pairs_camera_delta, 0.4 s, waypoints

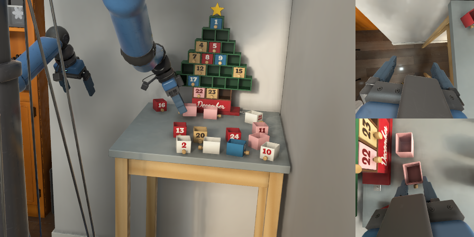R 16 -39 1676, 44 85 30, 6 30 -95, 40. L -350 -103 1621, 16 70 69, 92 14 -36, 94. Base. Camera 1259, 4 -95 -30

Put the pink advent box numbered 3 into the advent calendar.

R: position x=+44 y=-105 z=-39 rotation rx=+0.5 ry=-23.2 rz=-6.9 grip=-6 | L: position x=+0 y=+0 z=+0 rotation rx=+0.0 ry=+0.0 rz=-0.1 | base forward=+0 left=+0 turn_left=+0.0
